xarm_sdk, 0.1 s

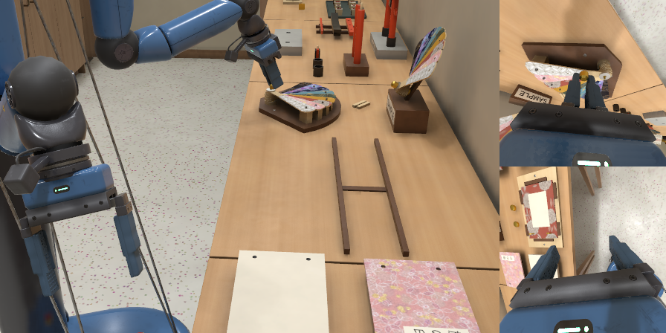R 355 -473 992, 31 -29 -91, -93 -30 -22, 94. L 374 476 912, 30 25 -92, -65 76 -1, 15. Base. Camera 679 -992 1435, -22 86 -46, 97 25 0
right.set_servo_cartesian([354.8, -472.6, 992.4, -166.5, -21.1, -76.8])
right.set_gripper_position(850)
left.set_servo_cartesian([373.9, 476.1, 911.7, -179.3, 23.0, -139.1])
left.set_gripper_position(133)
base.move(0.0, 0.0, 0.0)

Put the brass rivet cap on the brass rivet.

left.set_servo_cartesian([362.0, 515.5, 911.5, -180.1, 22.9, -133.4])
left.set_gripper_position(1)
base.move(0.2, -0.2, 0.0)
